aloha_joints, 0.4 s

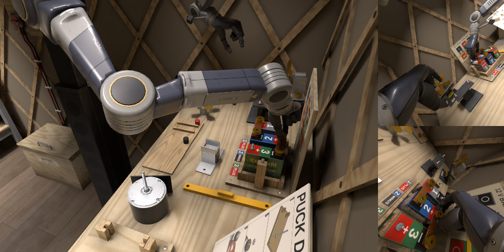R joints 18 60 -77 58 83 -53 -67, 589 -1 131, 26 -1 -97, 1 100 -1, 16, tips 13 32 124, 24 63 126, 6 64 125, -9 40 63, -21 40 57. L joints 20 99 131 116 -59 -116 -164, 364 346 260, 48 -21 -85, -78 35 -52, 31, tips 15 -15 125, 15 -78 125, 6 -43 74, -10 -41 66, -22 -39 59. Torso joints 711. Base. Camera 579 -625 574, -34 75 -57, 92 38 -5
[0.354, 1.724, 2.284, 2.021, -1.031, -2.017, -2.862, 0.32, 0.015, -0.015, 0.125, 0.015, -0.078, 0.125, 0.006, -0.043, 0.074, -0.010, -0.041, 0.066, -0.022, -0.039, 0.059, 0.319, 1.046, -1.338, 1.004, 1.457, -0.920, -1.172, 0.17, 0.013, 0.032, 0.124, 0.024, 0.063, 0.126, 0.006, 0.064, 0.125, -0.009, 0.040, 0.063, -0.021, 0.040, 0.057, 0.711, 0.000, 0.000, 0.000]

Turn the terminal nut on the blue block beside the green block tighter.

[0.351, 1.728, 2.283, 2.022, -1.030, -2.014, -2.857, 0.32, 0.015, -0.015, 0.125, 0.015, -0.078, 0.125, 0.006, -0.044, 0.074, -0.010, -0.041, 0.065, -0.021, -0.039, 0.059, 0.295, 0.876, -1.232, 1.236, 0.650, -0.929, -0.170, 0.01, 0.019, 0.055, 0.116, 0.022, 0.051, 0.121, 0.006, 0.053, 0.121, -0.009, 0.040, 0.060, -0.020, 0.040, 0.054, 0.710, 0.000, 0.000, 0.000]
